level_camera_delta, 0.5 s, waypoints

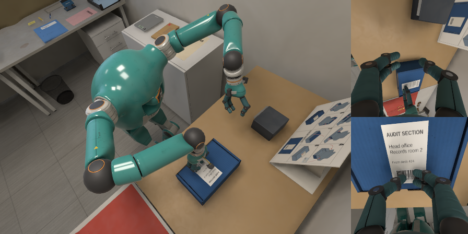R -8 788 270, 3 100 -2, -74 1 -67, 12, tips 0 -15 145, 12 15 146, -12 14 146. L 173 705 469, 13 94 -32, 65 -32 -69, 39, tips 0 29 146, 12 -28 147, -12 -28 146. Base. Camera 1678, -12 83 54, 99 14 0

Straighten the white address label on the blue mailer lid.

R481447479500500497511t500494500i500505501m500505501 L500500500500500500501t500500500i500500500m500500500 B500500500
